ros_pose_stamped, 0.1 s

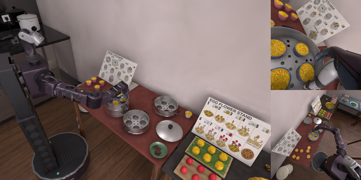R 568 -235 151, 0 -1 -100, 66 76 0, 62, tips 13 2 105, 20 77 106, 5 77 106, -8 36 48, -18 35 43. Base. Camera 20 -1142 1044, 47 64 -61, 83 -56 4
pose: {position: {x: 0.5680, y: -0.2346, z: 0.1512}, orientation: {x: 0.350, y: 0.937, z: -0.003, w: 0.001}}
gripper: {position: 0.0625}
thumb: {thumb_x: 0.0134, thumb_y: 0.0020, thumb_z: 0.1049}
index: {index_x: 0.0200, index_y: 0.0768, index_z: 0.1056}
middle: {middle_x: 0.0053, middle_y: 0.0773, middle_z: 0.1056}
ring: {ring_x: -0.0082, ring_y: 0.0355, ring_z: 0.0475}
little: {little_x: -0.0185, little_y: 0.0347, little_z: 0.0430}
base: {forward: 0.0000, left: 0.0000, turn_left: 0.000}

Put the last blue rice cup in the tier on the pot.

pose: {position: {x: 0.5674, y: -0.2480, z: 0.1785}, orientation: {x: 0.406, y: 0.914, z: -0.003, w: 0.000}}
gripper: {position: 0.0800}
thumb: {thumb_x: 0.0124, thumb_y: -0.0070, thumb_z: 0.1049}
index: {index_x: 0.0200, index_y: 0.0848, index_z: 0.1056}
middle: {middle_x: 0.0053, middle_y: 0.0852, middle_z: 0.1057}
ring: {ring_x: -0.0082, ring_y: 0.0335, ring_z: 0.0535}
little: {little_x: -0.0175, little_y: 0.0327, little_z: 0.0480}
base: {forward: 0.0001, left: -0.0001, turn_left: 0.000}
